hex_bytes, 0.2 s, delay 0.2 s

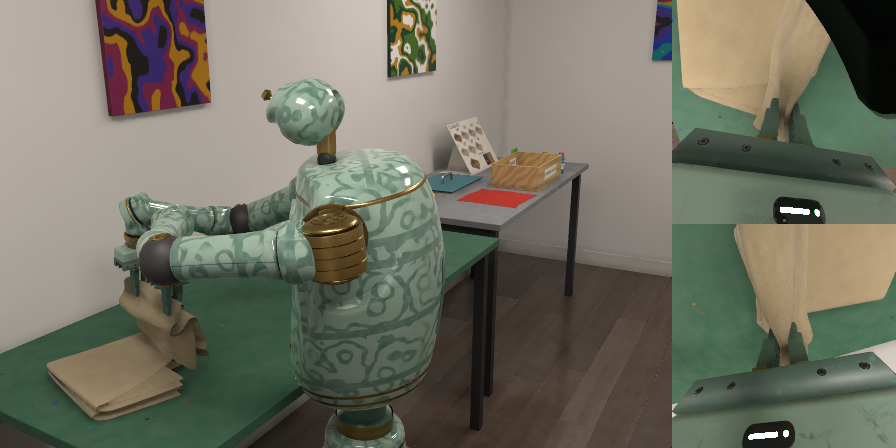R -501 600 1578, -11 99 9, -69 -1 -72, 13. L -393 599 1454, -13 99 10, 69 1 72, 14. Base. Camera 764, -1 27 96, 100 3 0

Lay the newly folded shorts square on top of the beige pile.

8128C38C8800800800EEF7E17408C9800800800EDD800800800
